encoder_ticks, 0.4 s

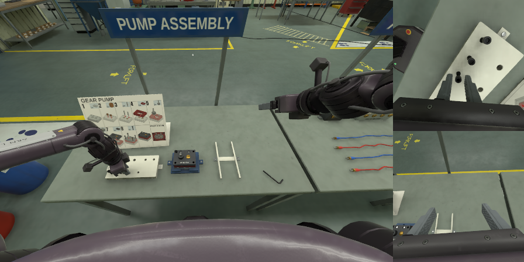R joints 120 87 -94 136 -75 -12 -46, 477 -297 367, 70 6 -71, 8 -100 0, 92. L joints 91 69 -117 110 -65 -9 67, 391 328 58, 0 0 -100, 88 47 0, 24. Torso joints 850. Base. Camera 131 -3 675, 62 -2 -78, -4 -100 0
3411,3042,982,3596,1198,1913,1519,92,3083,2834,715,3304,1308,1951,2812,24,850,0,0,2048

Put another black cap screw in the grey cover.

3411,3043,981,3596,1199,1913,1519,92,3083,2835,715,3305,1307,1951,2812,0,850,0,0,2048
